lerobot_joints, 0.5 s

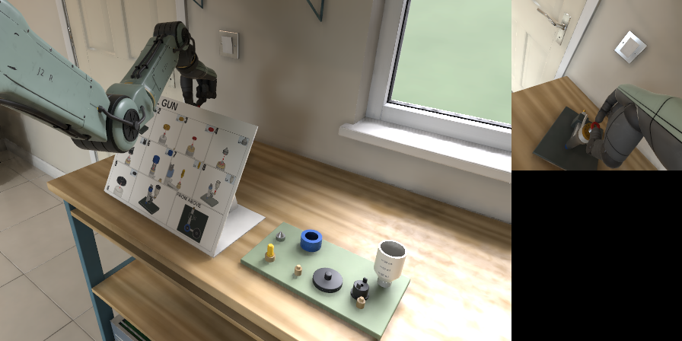R joints -34 43 69 -8 -73 12, 721 428 184, 4 2 -100, 93 37 5, 5, tips 23 38 129, 24 70 131, 8 53 78, -13 51 69. Torso joints 692. Camera 85 -442 565, 62 61 -49, 71 -71 2
{"j1.pos": -34.5, "j2.pos": 43.0, "j3.pos": 68.8, "j4.pos": -8.3, "j5.pos": -72.8, "j6.pos": 12.2, "grip.pos": 4, "thumb_x.pos": 22.5, "thumb_y.pos": 37.9, "thumb_z.pos": 128.6, "index_x.pos": 24.1, "index_y.pos": 70.5, "index_z.pos": 130.7, "middle_x.pos": 7.9, "middle_y.pos": 53.4, "middle_z.pos": 78.1, "ring_x.pos": -13.5, "ring_y.pos": 50.5, "ring_z.pos": 68.9, "t1.pos": 692.2}

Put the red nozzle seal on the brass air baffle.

{"j1.pos": -33.8, "j2.pos": 42.9, "j3.pos": 67.4, "j4.pos": -6.6, "j5.pos": -72.0, "j6.pos": 12.3, "grip.pos": 0, "thumb_x.pos": 23.2, "thumb_y.pos": 41.0, "thumb_z.pos": 127.0, "index_x.pos": 24.2, "index_y.pos": 66.6, "index_z.pos": 128.7, "middle_x.pos": 7.9, "middle_y.pos": 53.2, "middle_z.pos": 78.5, "ring_x.pos": -13.5, "ring_y.pos": 50.6, "ring_z.pos": 68.9, "t1.pos": 692.1}
